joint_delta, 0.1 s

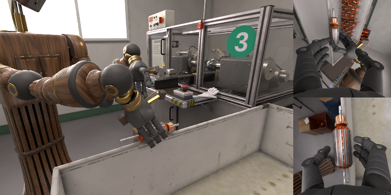R joints 69 -14 32 27 -91 47, 746 57 932, 3 55 -84, 86 -45 -26, 62, tips 0 -41 145, 23 39 147, 0 39 147, -23 39 147. L joints 37 -1 109 28 -97 165, 680 119 1042, 65 -48 -59, 53 -27 80, 71, tips 0 45 145, 23 -43 147, 0 -44 147, -23 -44 147. Torso joints 674. Camera 1012 -331 1198, -56 77 -30, 81 58 -3

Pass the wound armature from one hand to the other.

R503500492500506498499t500500500r500500500 L478545514583565488501t500500500i500500500m500500500r500500500
